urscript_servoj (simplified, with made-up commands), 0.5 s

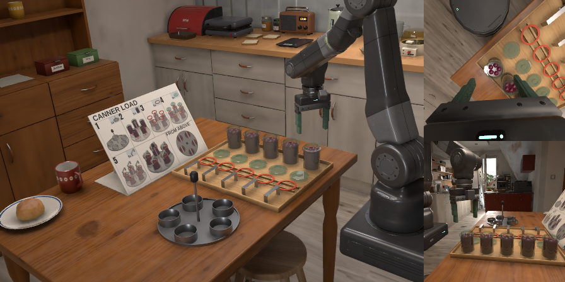R joints 18 25 98 0 57 17, 430 -189 922, -1 1 -100, 57 82 0, 86. Torso joints 392. Base. Camera -292 1112 1536, 62 -68 -40, -76 -65 -8
servoj([0.3170, 0.4356, 1.7095, 0.0066, 1.0034, 0.2891])
rq_move(56)
set_torso([0.392])
set_base([0.000, 0.000, 0.0000])

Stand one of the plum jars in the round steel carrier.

servoj([0.3162, 0.5031, 1.7544, 0.0050, 0.8873, 0.2859])
set_base([0.000, 0.000, -0.0002])
